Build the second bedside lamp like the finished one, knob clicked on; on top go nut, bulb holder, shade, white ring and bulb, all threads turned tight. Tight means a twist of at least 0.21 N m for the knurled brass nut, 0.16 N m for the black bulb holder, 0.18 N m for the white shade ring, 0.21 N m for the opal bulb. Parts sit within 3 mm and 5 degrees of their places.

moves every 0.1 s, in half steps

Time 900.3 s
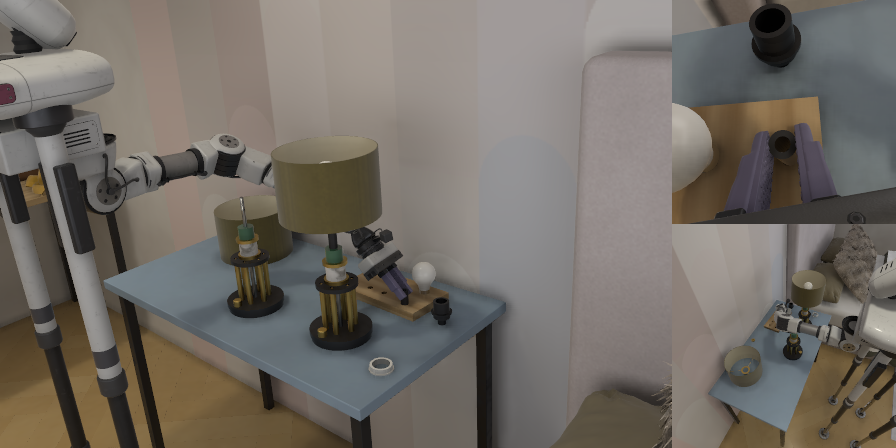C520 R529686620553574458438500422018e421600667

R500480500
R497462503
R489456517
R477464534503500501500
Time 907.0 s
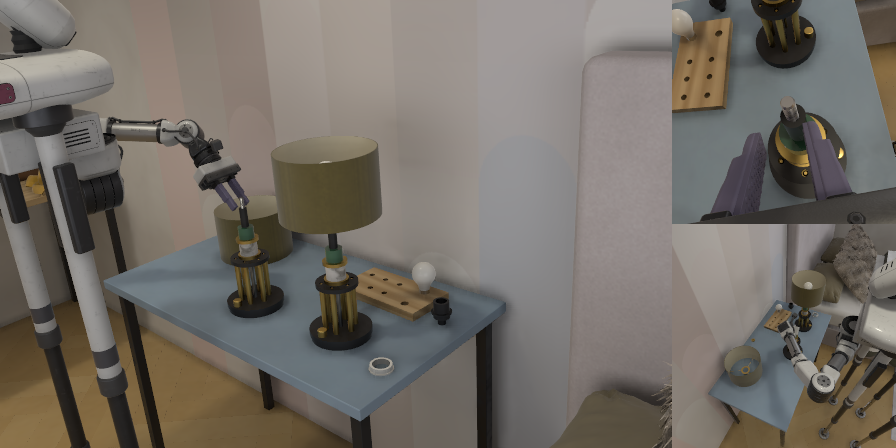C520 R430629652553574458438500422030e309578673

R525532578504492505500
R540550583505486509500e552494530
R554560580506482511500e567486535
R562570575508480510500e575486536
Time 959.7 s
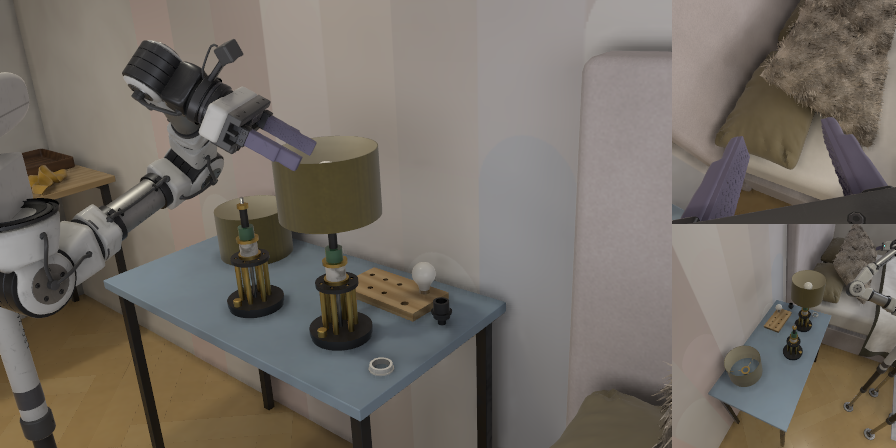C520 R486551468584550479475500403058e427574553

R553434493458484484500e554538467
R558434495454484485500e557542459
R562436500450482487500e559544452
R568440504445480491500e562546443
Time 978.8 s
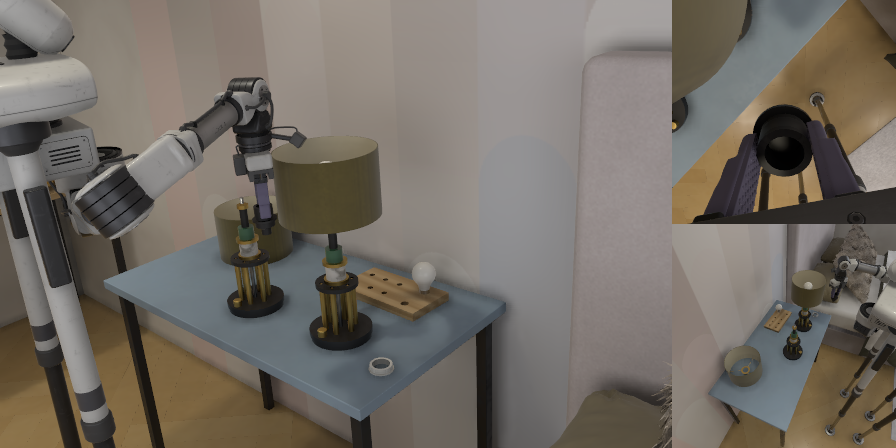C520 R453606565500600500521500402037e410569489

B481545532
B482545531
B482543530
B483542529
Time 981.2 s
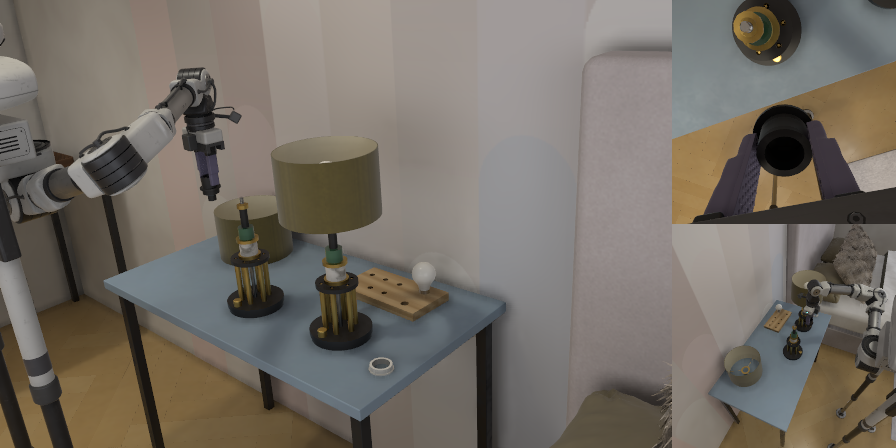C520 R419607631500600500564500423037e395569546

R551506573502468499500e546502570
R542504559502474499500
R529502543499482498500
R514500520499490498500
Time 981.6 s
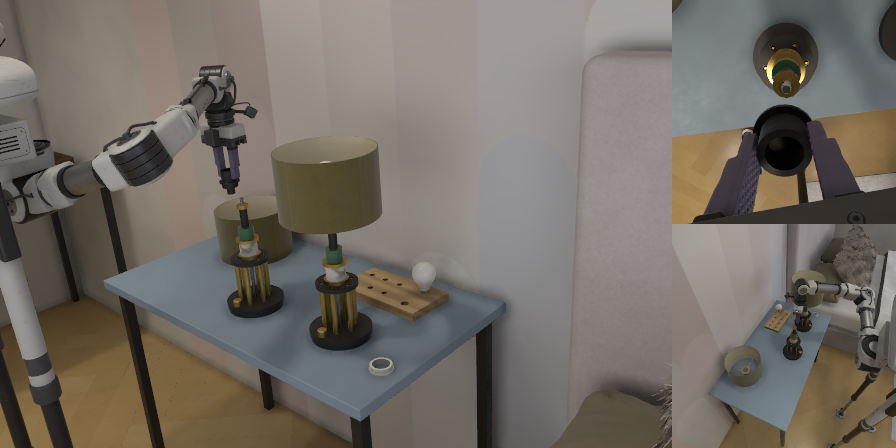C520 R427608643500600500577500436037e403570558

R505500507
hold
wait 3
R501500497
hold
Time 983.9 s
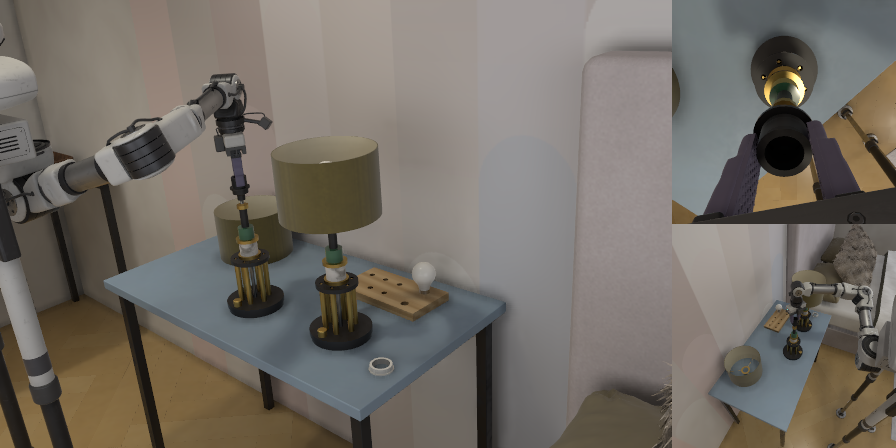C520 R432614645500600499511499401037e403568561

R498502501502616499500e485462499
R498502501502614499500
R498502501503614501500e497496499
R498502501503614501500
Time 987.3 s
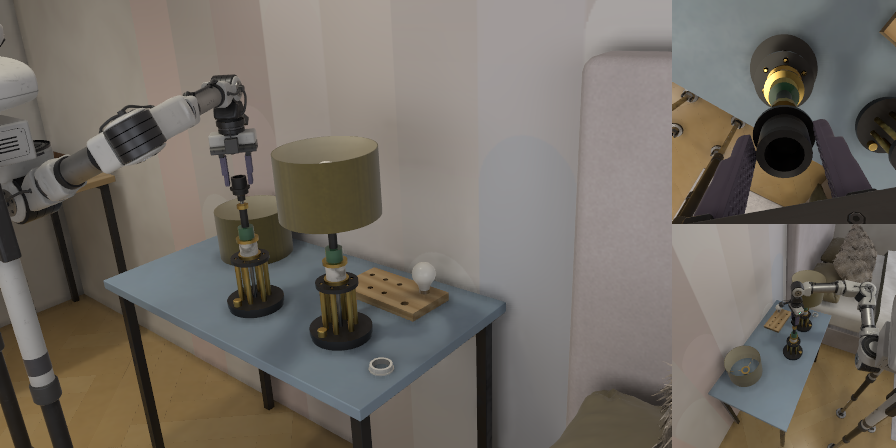C520 R432614645500600499600500501046e400561561

R500500500500454500500e504508499
R500500500499412498500
R500500500499388498500e515536499
R502500499498382501500
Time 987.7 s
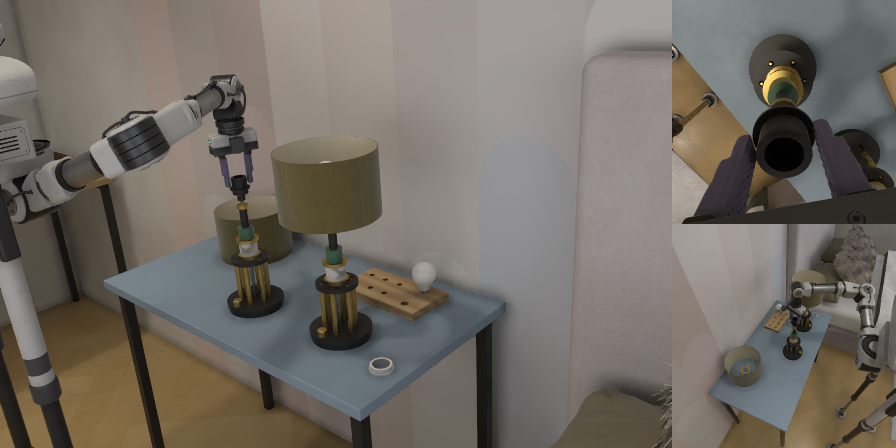C520 R432614645500600499587500549046e402565561

R502498499498382501500e513534501
R500500500498382501500
R500500500500382500500e509528501
R500500500500382500500
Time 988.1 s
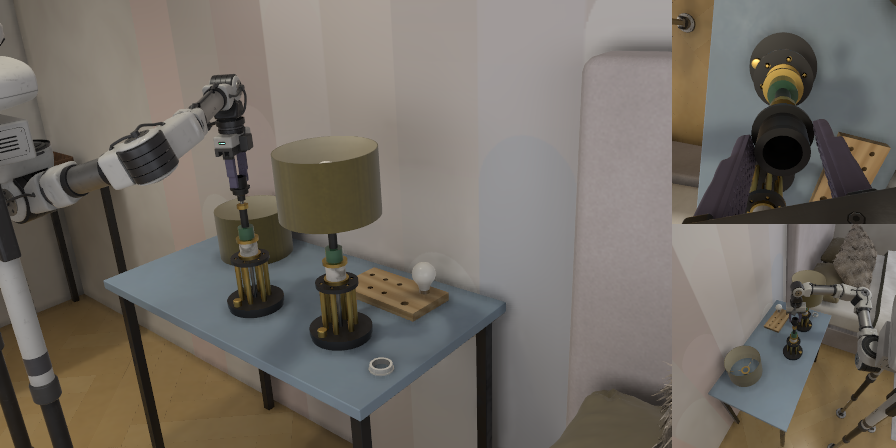C520 R432614645500600499523501597046e404572561

R500500500498382501500e503506501
R500500500497382499500e498492501
R500500500497382499500
R499500498500382500500e499500498
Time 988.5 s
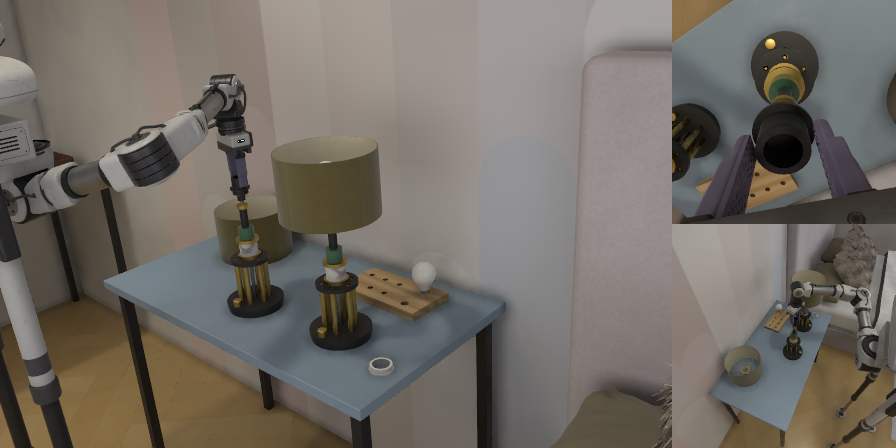C520 R432614645501600499445501583046e405573561

R500500500498382501500e497492499
R502500499498382501500e499500498
R498500501498382501500e500502500
R500500500500382500500e497494499
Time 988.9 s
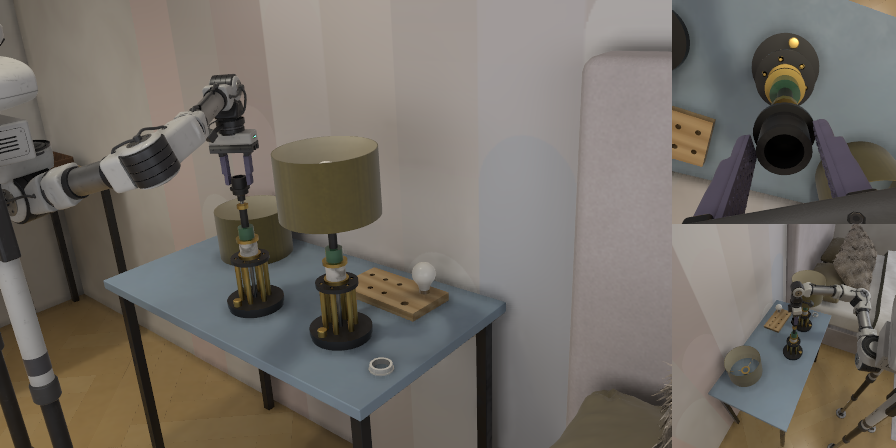C520 R432614645500600499401500516046e405573561

R500500500500382500500
R500500500500382500500e500500500
R500500500498382501500e497492499
R500498500497382499500e500498500
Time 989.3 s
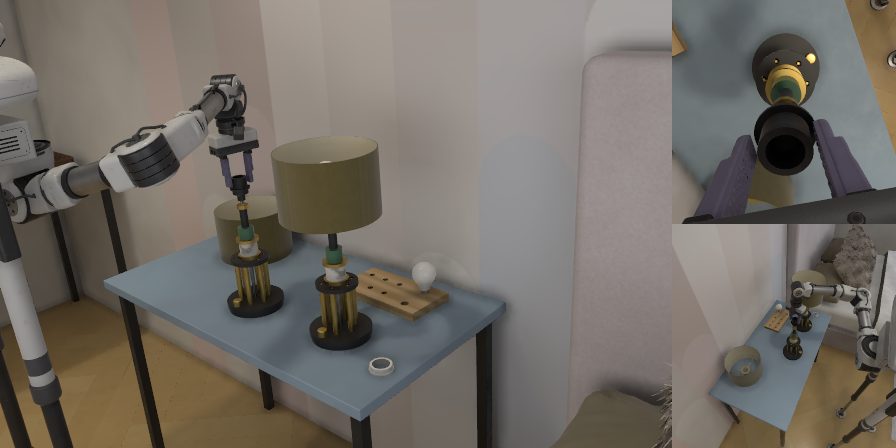C520 R432614645500600499421500439046e404572561

R500500500499382498500e500500500
R500502500500382500500e497494497
R499500498498382501500
R500500500498382501500e500500500
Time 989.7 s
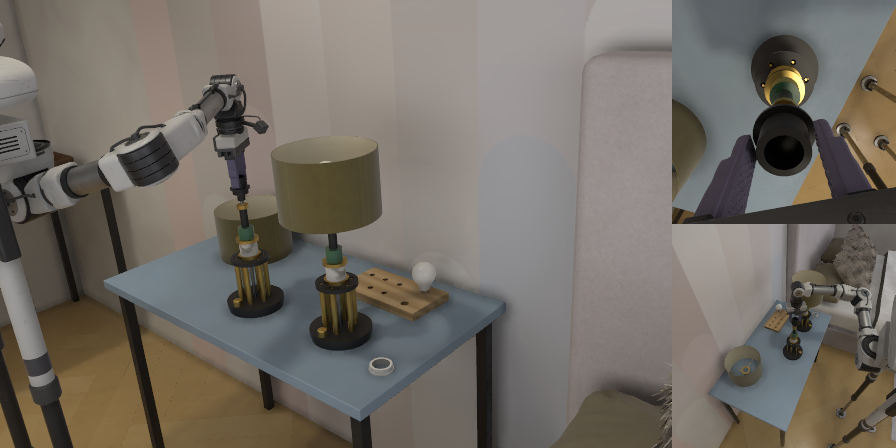C520 R432614645500600499491499400046e405573561

R500500500500382500500e497494499
R502500499500382500500e499500498
R500500500500382500500
R500500500500388500500e510530503
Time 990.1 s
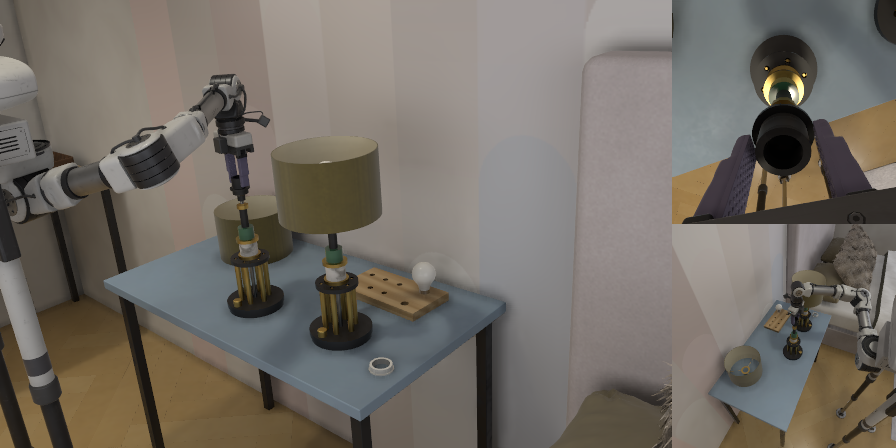C520 R432614645500600500567500426046e405574561

R500500500500426500500
hold
hold
R500500500500500500494
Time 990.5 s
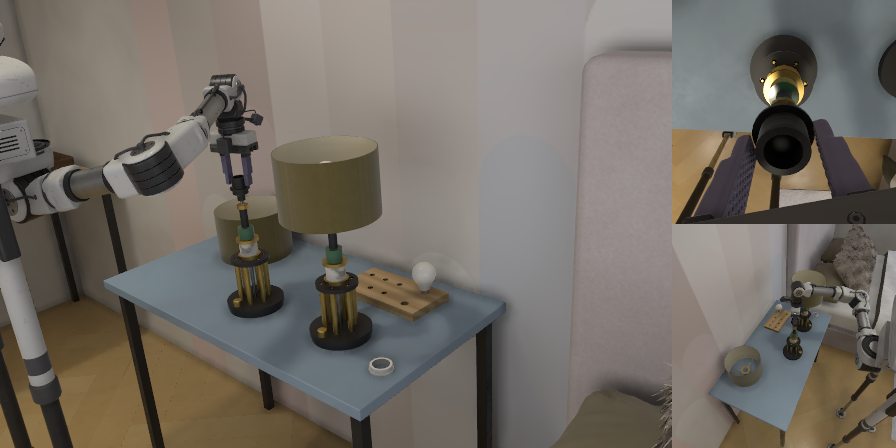C520 R432614645500600500587500451046e406577561

hold
hold
R500500500500502500494
hold
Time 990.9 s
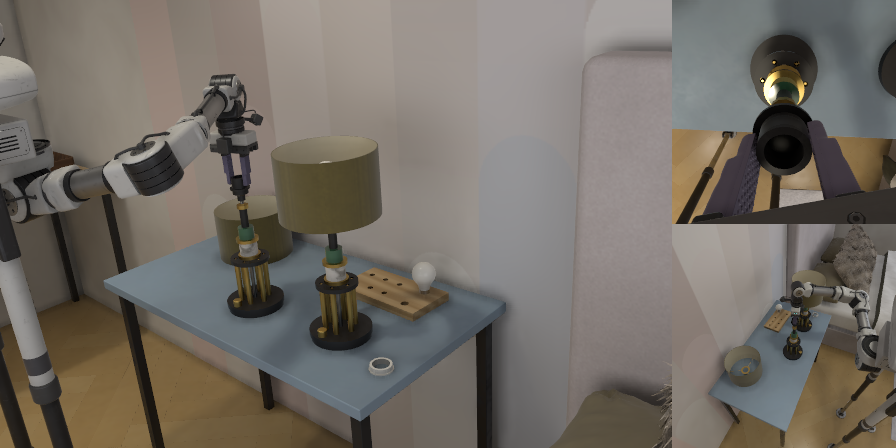C520 R432614645500600500587500451037e406577561

R500500500500500500494
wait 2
R500500500500508500500
R500500500500546500500e496484500
R500500500500588500500
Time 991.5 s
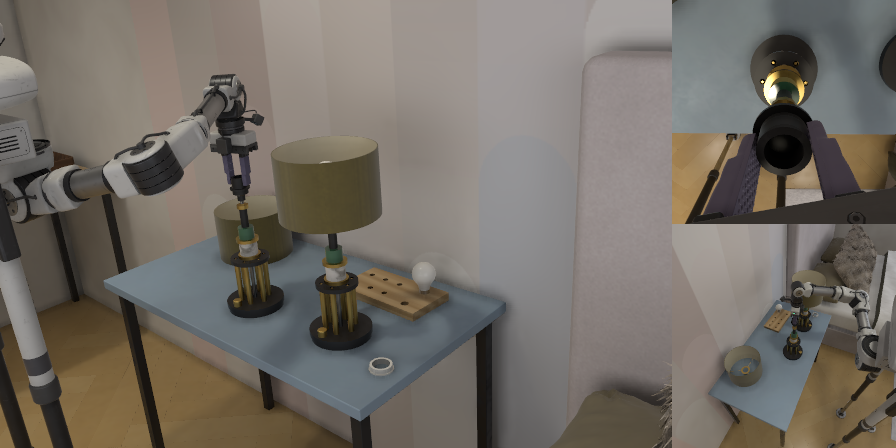C520 R432614645500600500581500442037e405576561

R500500500500614500500e490470497
R500500500500618500500
R500500500502620499500e489466498
R500500500502620499500
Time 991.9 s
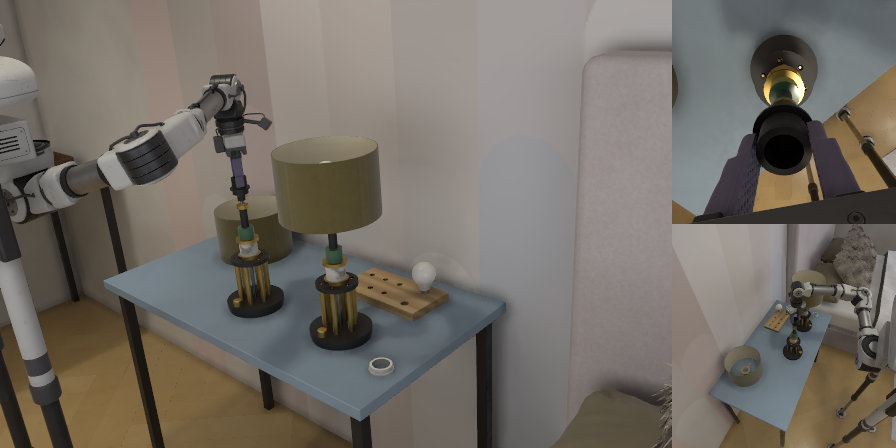C520 R432614645500600499514499401037e404570561

R500500500502620499500e487464499
R500502500502618499500e485462499
R500502500502618499500
R500500500502618499500e497496499
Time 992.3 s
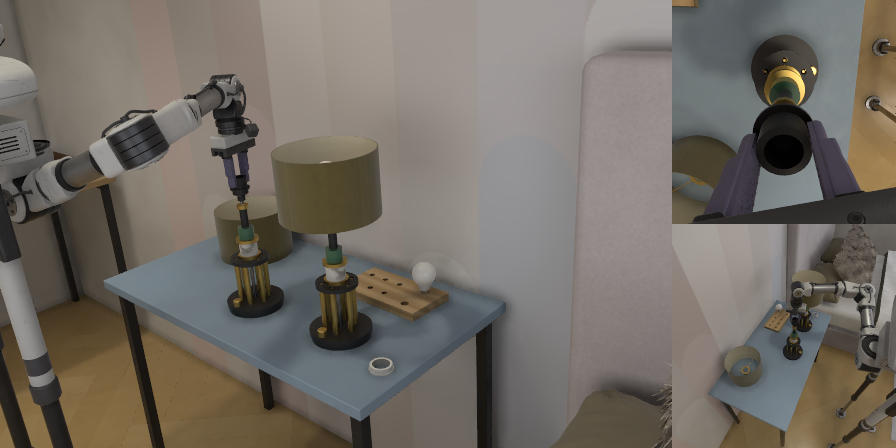C520 R432614645500600499437500423037e401563561

R500500500502620499500
R500500500502620499500e504510499
R500500500502620499500
R500502500502618499500
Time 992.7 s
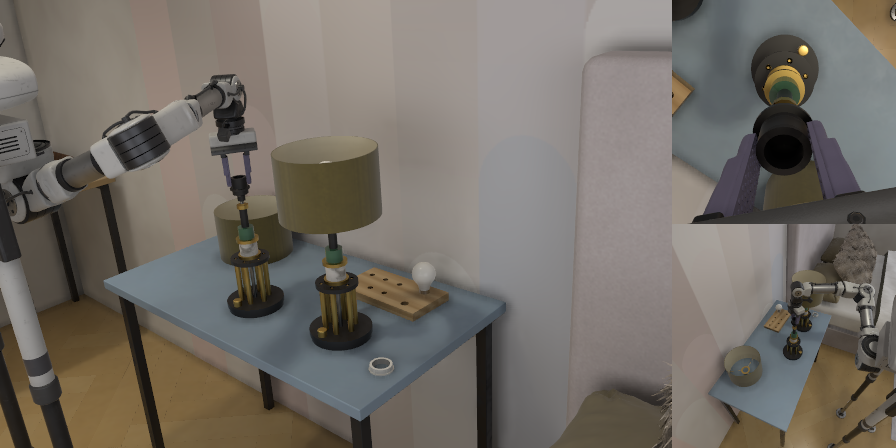C520 R432614645500600499400500494037e401564561

R500500500502620499500e499500498
R500502500501620497500
R500500500501620497500e503510497
R500500500501618497500
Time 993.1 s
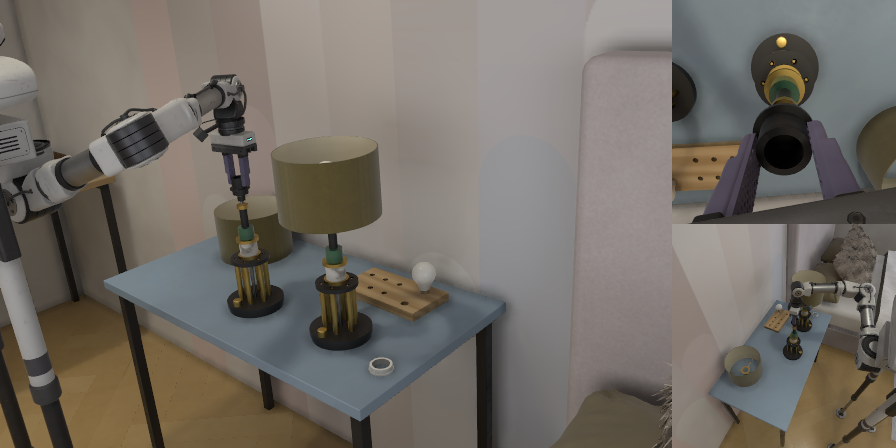C520 R432614645500600499429501570037e401563561

R500500500502618499500e502504499
R500500500502620499500e500500500
R500500500502620499500
R500500500502620499500e500502500
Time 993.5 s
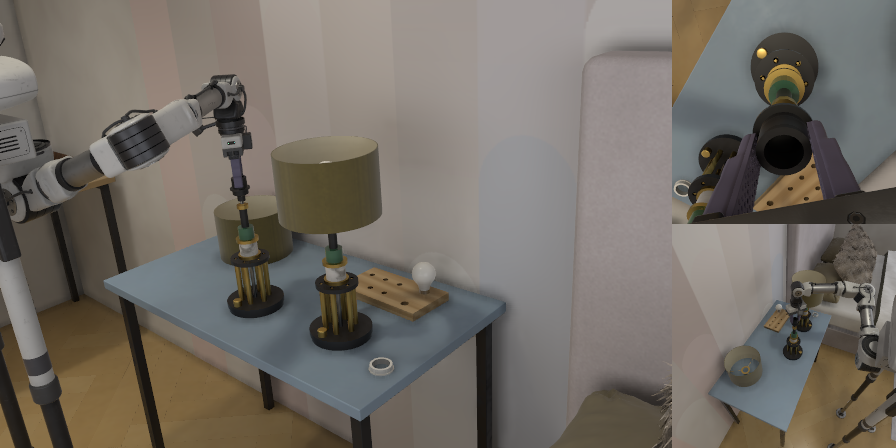C520 R432614645500600499503501600037e401563561

R500500500502618499500
R500500500502618499500e502506499
R500500500502620499500
R500502500502620499500
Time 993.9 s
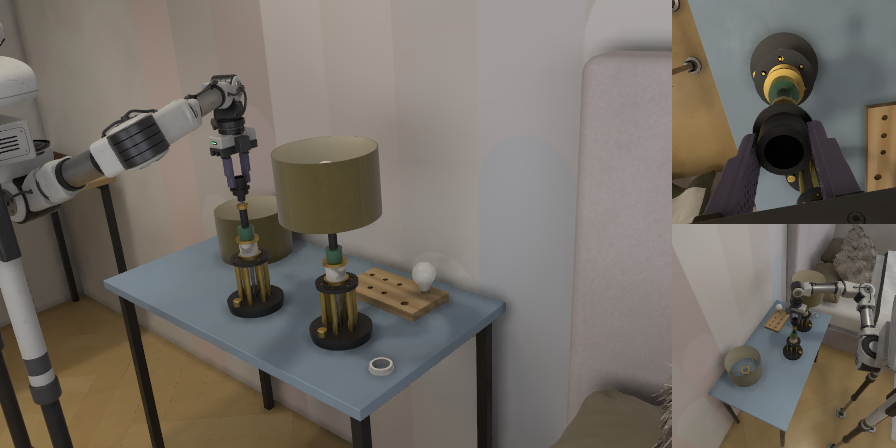C520 R432614645500600499576501565037e401563561

R500502500502620499500
R500500500502612499500e491482499
R500500500501574497500
hold
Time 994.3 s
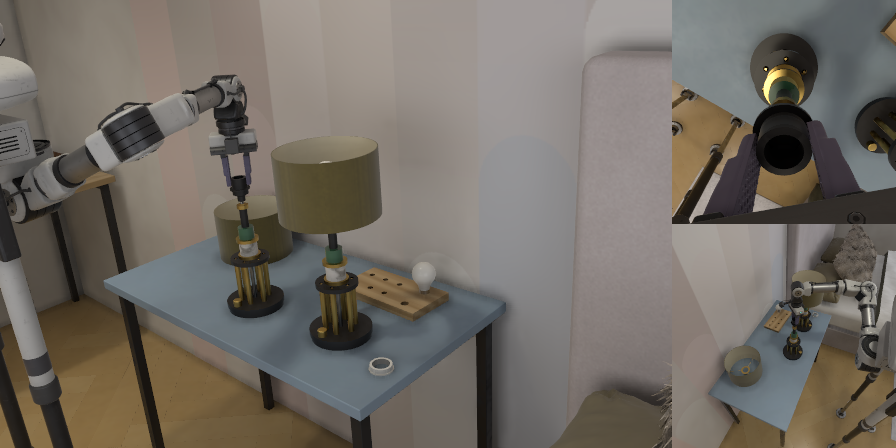C520 R432614645500600499600500499037e399559561

hold
hold
R500500500500500500510
R500500500500500500509
hold
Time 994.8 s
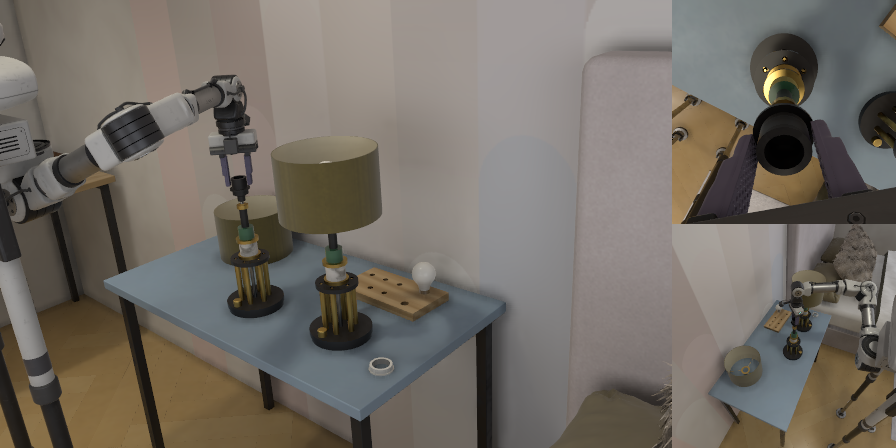C520 R432614645500600499600500497047e399559561

hold
R500500500500476500500
R500500500500432500500
R500500500500396500500
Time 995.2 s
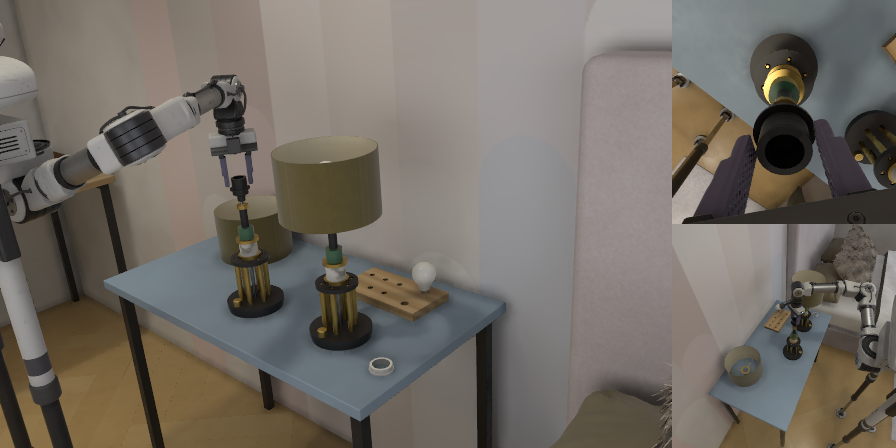C520 R432614645500600499597500526046e400561561

R500500500499384498500e515538499
R500500500499382498500
R500500500498382501500e511530502
R502500499498382501500
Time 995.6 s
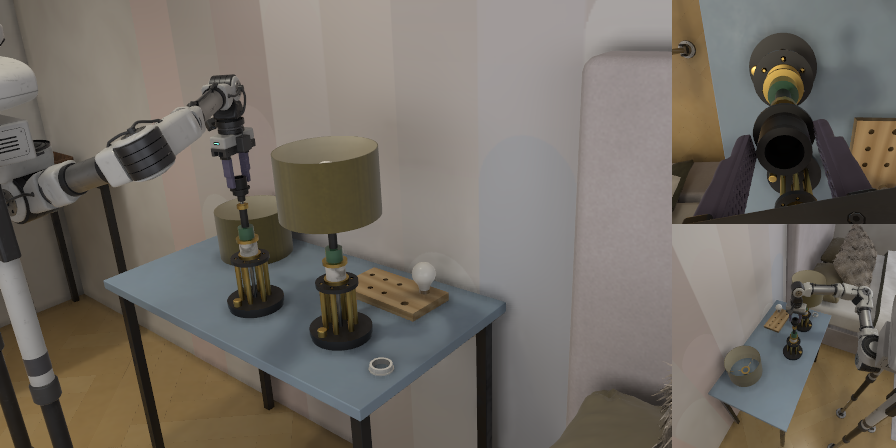C520 R432614645500600499547501588046e403569561

R502500499498382501500e510526503
R500500500500382500500
R500500500500382500500e500498500
R500502500498382501500e498492501
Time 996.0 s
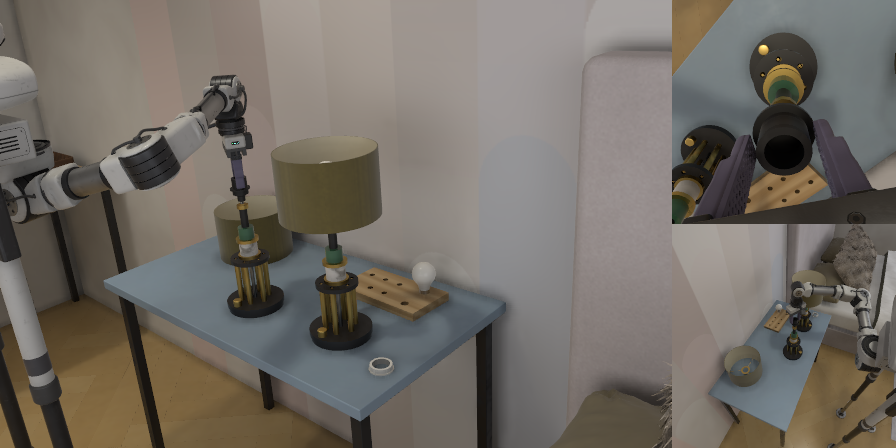C520 R432614645500600499467501594046e405574561

R500498500497382499500e501500502
R498500501500382500500e500500500
R500500500500382500500e499498498
R502500499497382499500e502506499
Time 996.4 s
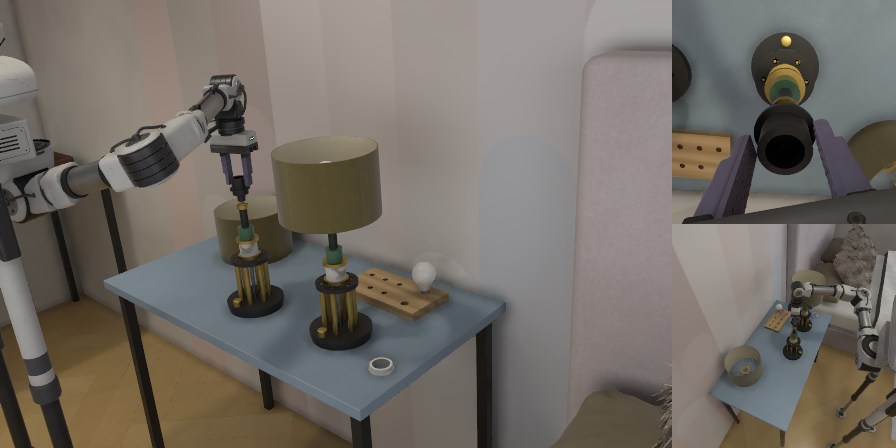C520 R432614645500600499408500540046e404572561

R500502500497382499500e498494501
R500502500498382501500e497494499
R500498500500382500500
R500498500500382500500e500502500
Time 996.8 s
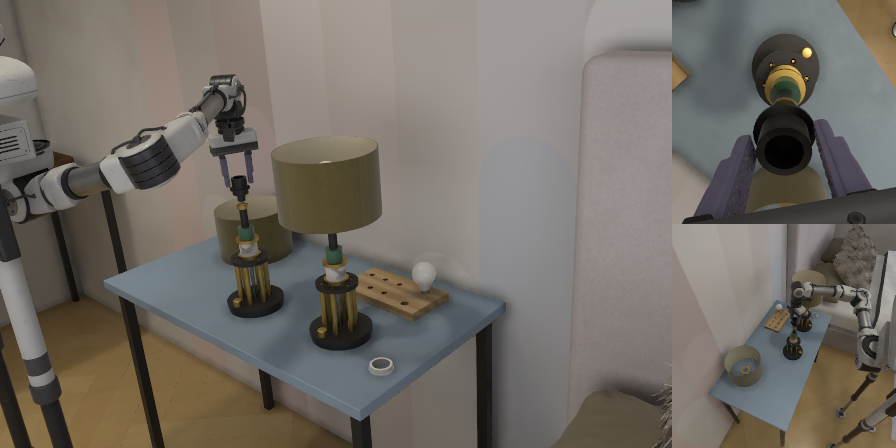C520 R432614645500600500408500460046e405573561

R500500500498382501500e497492499
R500500500497382499500
R498500501500382500500e500500500
R500502500500382500500e497494497
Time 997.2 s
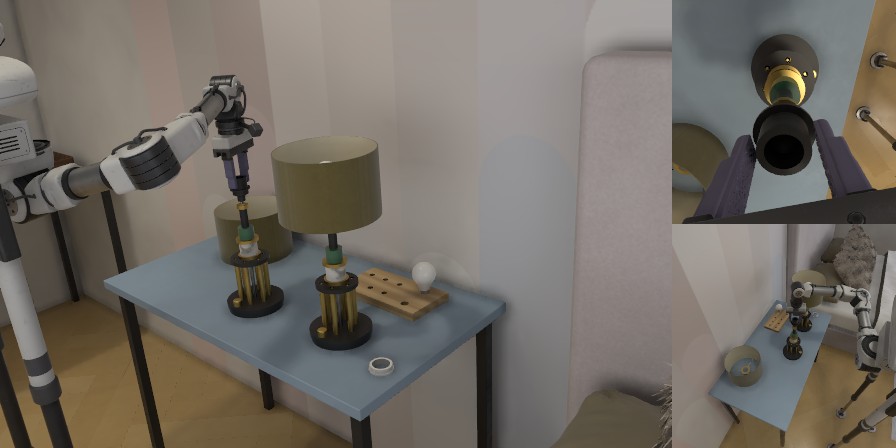C520 R432614645500600499467500406046e405574561

R502498499500382500500e500500500
R500500500500382500500e500498500
R500500500498382501500e500498500
R500500500497382499500e503506501
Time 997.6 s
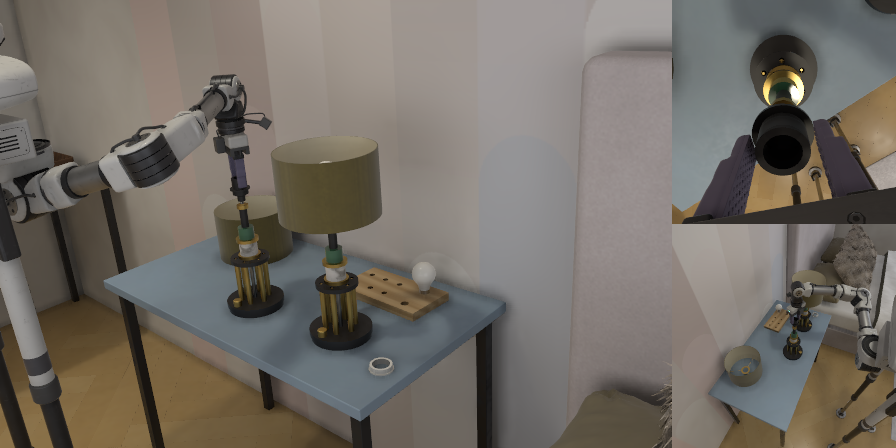C520 R432614645500600499546499411046e404572561

R500500500500382500500e507524502
R500500500500406500500
R500500500500450500500
hold
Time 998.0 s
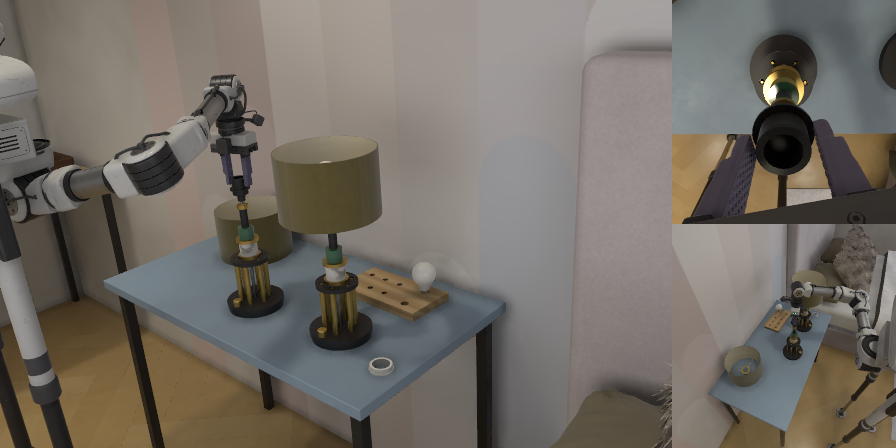C520 R432614645500600500585500447046e406577561

hold
R500500500500500500494
hold
hold
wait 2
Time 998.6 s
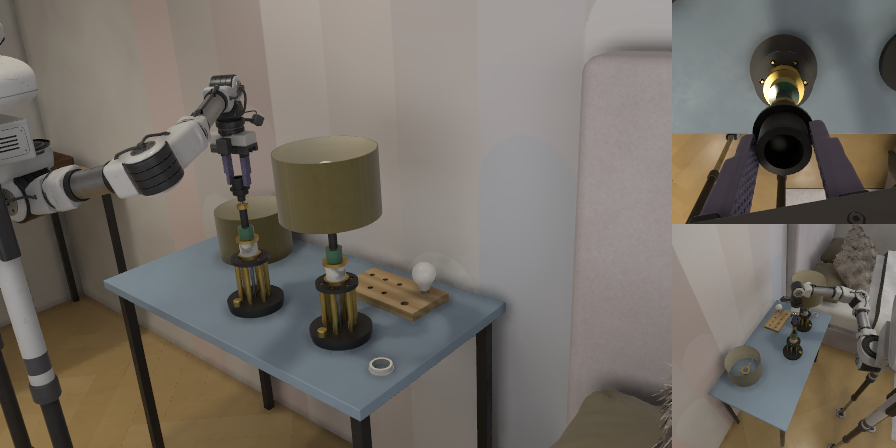C520 R432614645500600499585500447040e406577561

R500500500500500500494
hold
R500500500500500500494
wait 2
R500500500500524500500e497492497
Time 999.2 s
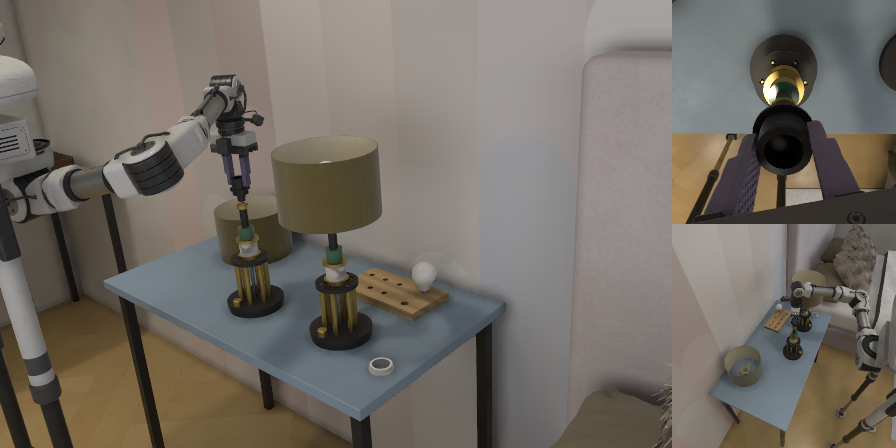C520 R432614645500600499585500447037e406577561

R500500500500568500500e492478497
R500500500500604500500
R500500500502618499500e490470495
R500500500502618499500
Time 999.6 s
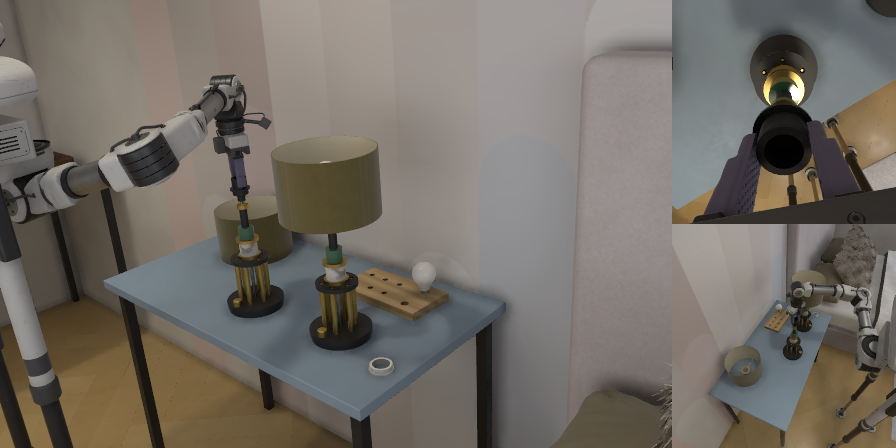C520 R432614645500600499530499405037e404572561

R500500500502618499500e488466496
R500500500502618499500
R500502500502618499500e487466499
R500502500502618499500e485462499
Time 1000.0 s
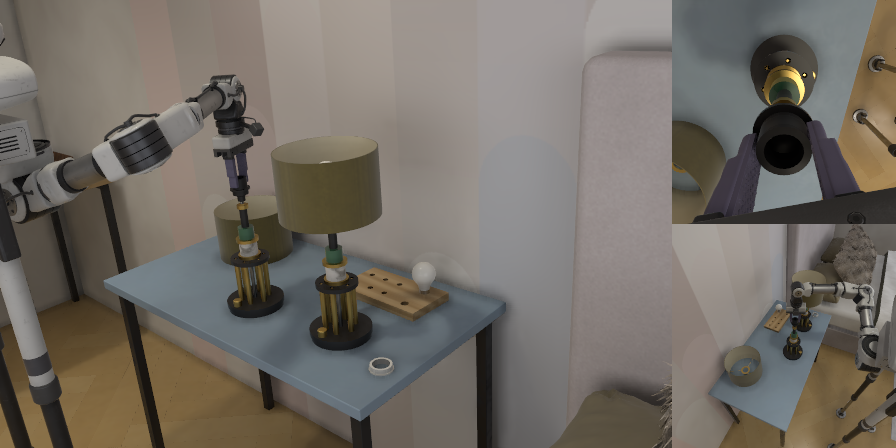C520 R432614645500600499451499413037e402566561

R500502500502620499500e493484498
R500502500502620499500
R500500500502618499500e499502498
R500500500501618497500e501506497
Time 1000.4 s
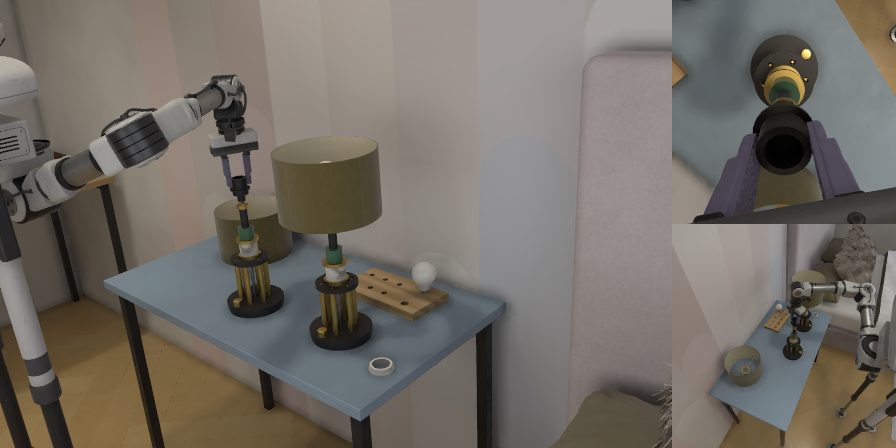C520 R432614645500600499403499477037e401562561

R500502500501618497500
R500500500501618497500e501506497
R500502500501618497500
R500502500501618497500e497496497
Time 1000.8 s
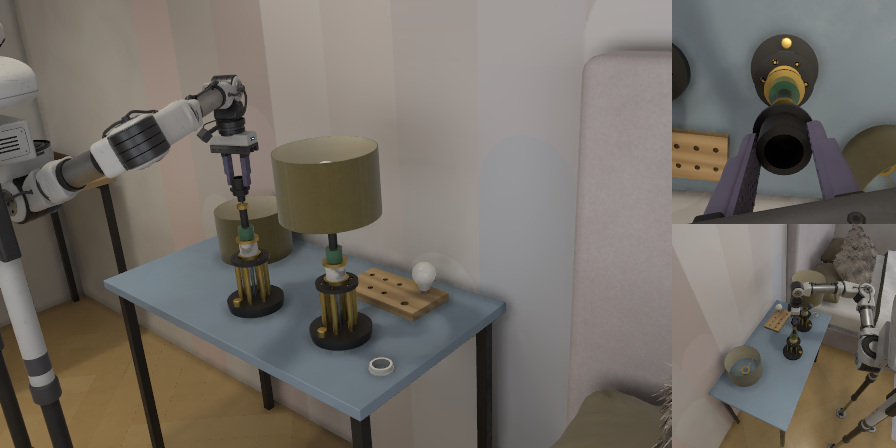C520 R432615645499600499417500556037e401564561

R500500500501618497500e499498496
R500500500501620497500
R500500500501620497500e501506497
R500500500501618497500
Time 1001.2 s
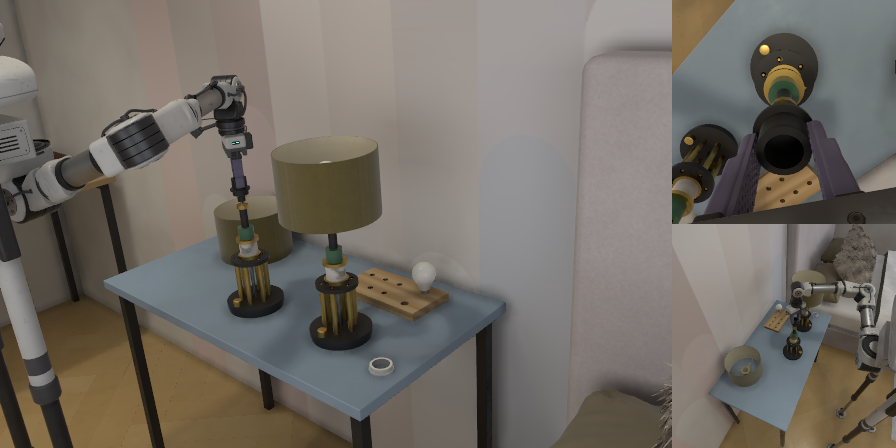C520 R432615645500600499485501599037e401563561

R500500500500618500500e502508499
R500500500500618500500
R500500500502618499500e499502498
R500500500502618499500e501506497
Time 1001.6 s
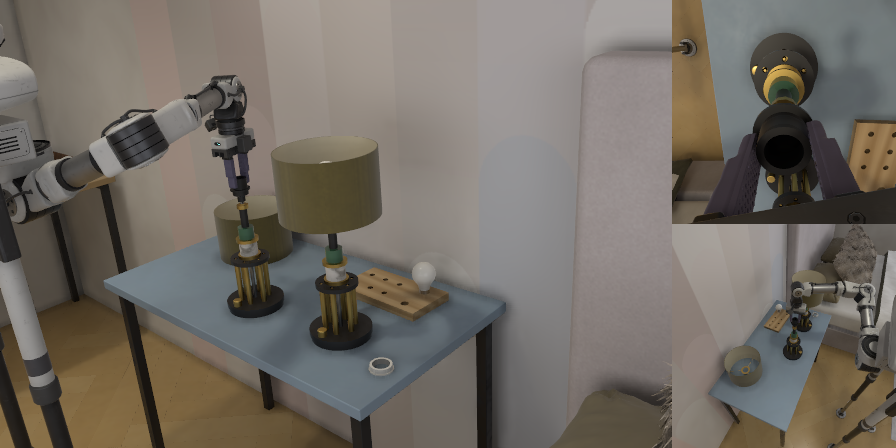C520 R432615645500600499562501578037e401563561

R500500500502620499500
R500500500502620499500
R500502500502618499500e485464501
R500502500501594497500
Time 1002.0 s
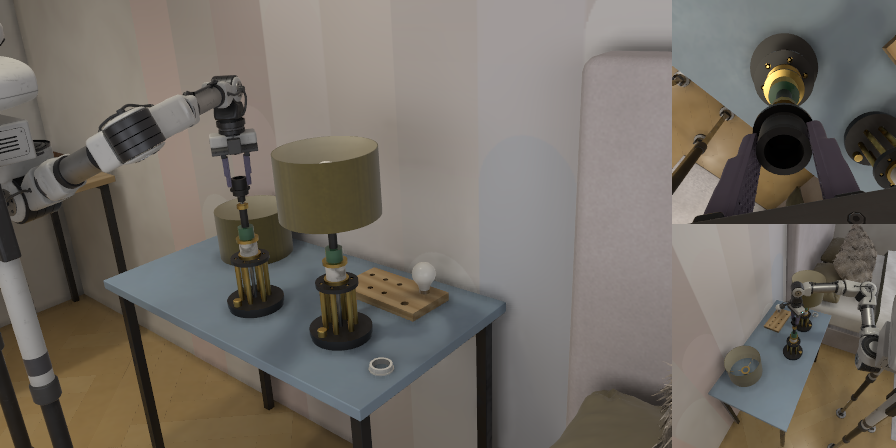C520 R432615645499600499600501508037e400560561

R500502500499550498500
hold
hold
R500500500499500498510
R500500500499500498509
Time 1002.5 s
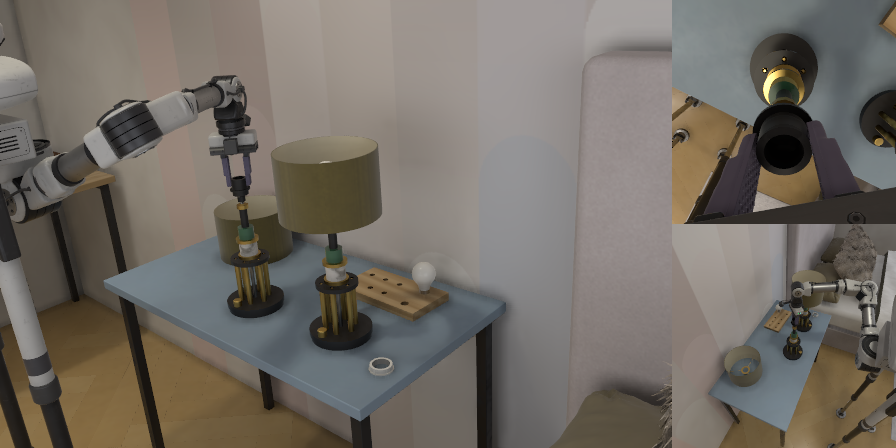C520 R432615645500600499600500495037e399558561

hold
hold
R500500500500492500500
R500500500500454500500
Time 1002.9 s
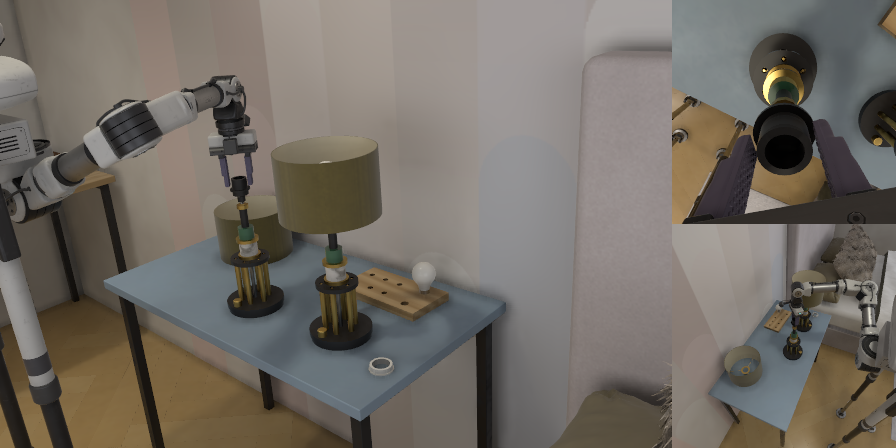C520 R432615645500600499600500497046e399558561

R500500500500412500500e511530496
R500500500500386500500
R500500500500382500500e515536499
R500500500498382501500
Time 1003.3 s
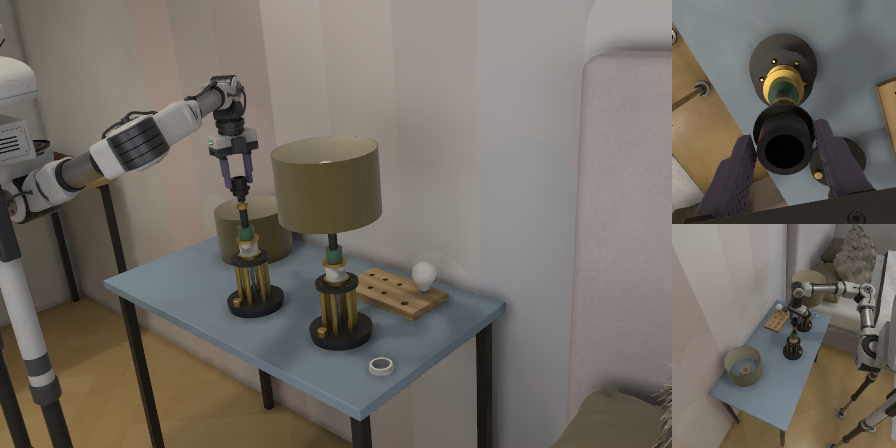C520 R431615645500600500579500561046e402565560

R502500499497382499500e511528502
R502502499498382501500
R500500500500382500500e509528501
R500500500500382500500
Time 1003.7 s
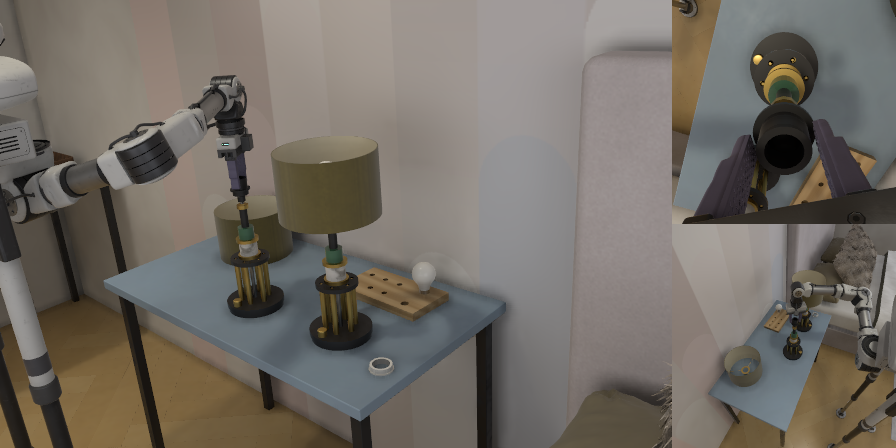C520 R432615645500600499509501600046e404571561

R500500500497382499500e503506501
R500500500498382501500e499492503
R500500500498382501500
R500500500500382500500e504514500
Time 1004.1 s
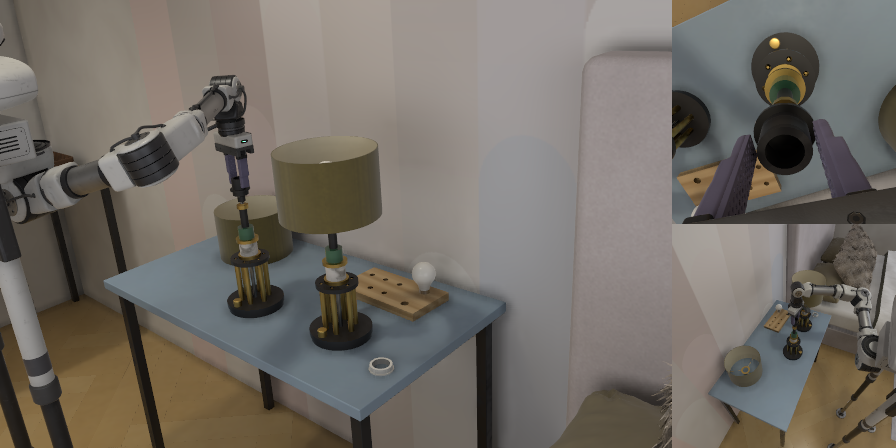C520 R432615645500600499433501574046e405573561

R500500500500382500500e499498498
R500500500497382499500e497492499
R500500500497382499500e501502502
R501500502498382501500e498494501
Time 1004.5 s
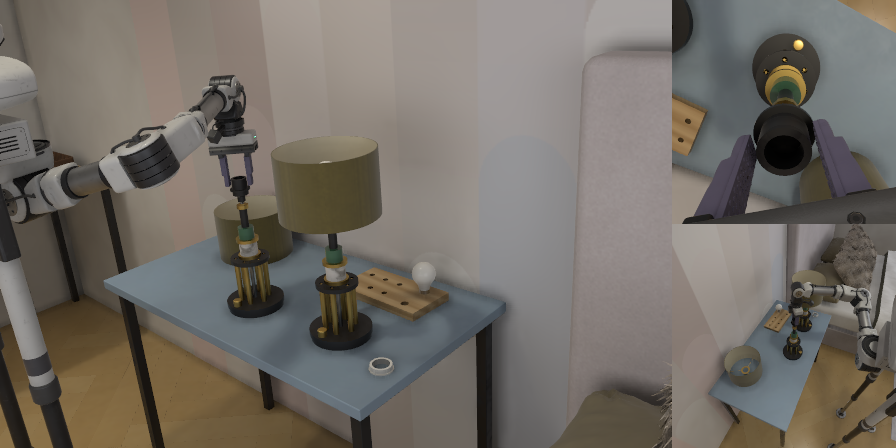C520 R432615645501600499400501501046e405573561

R500500500498382501500e499500498
R499500498500382500500e501506497
R500500500500382500500e497494499
R502500499500382500500e500500500
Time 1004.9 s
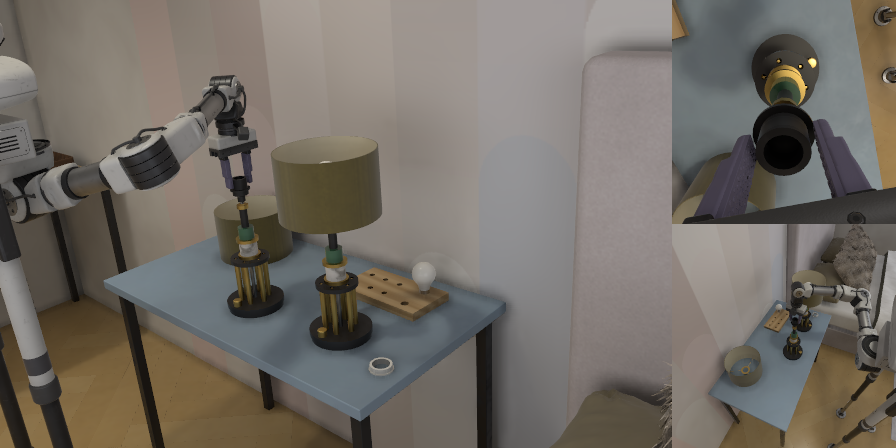C520 R432615645500600500431500428046e404573561

R500500500498382501500e503506501
R498500501500382500500e500498500
R500500500499382498500e498494501
R500500500499382498500
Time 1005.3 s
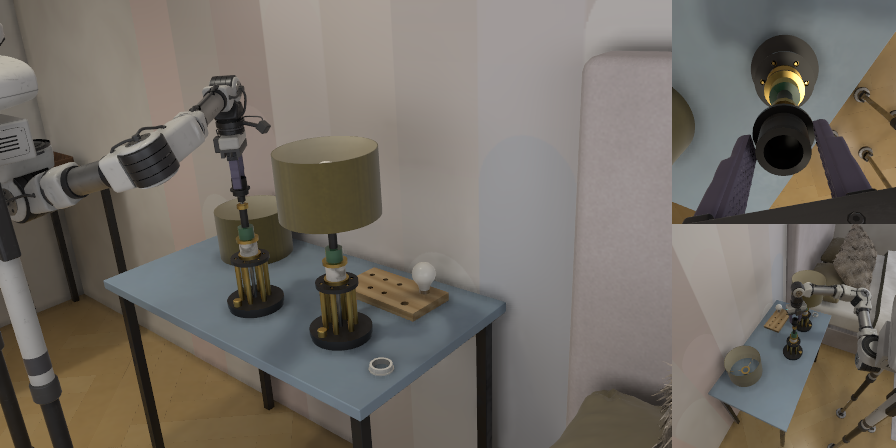C520 R432615645500600500506500400046e404573561

R500500500498382501500e501500502
R500500500498382501500e498492501
R500498500500390500500
R500500500500428500500e504516500
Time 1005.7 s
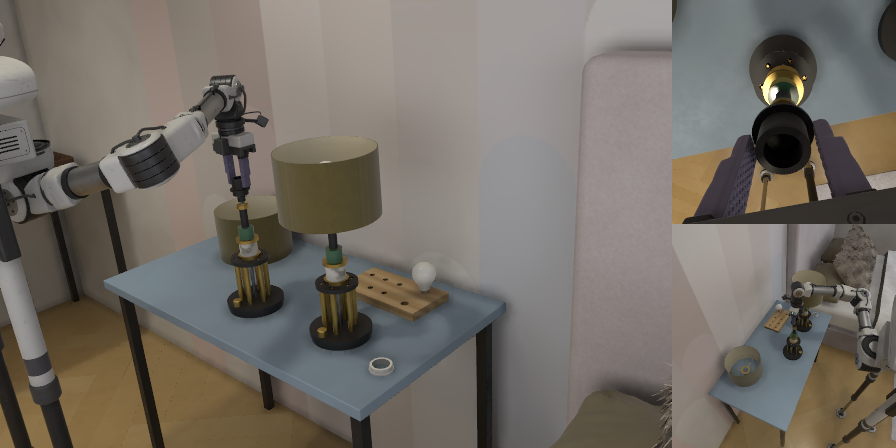C520 R431615645500600500576500435046e405574561

R502502499500470500500
hold
R498500501500500500494
hold
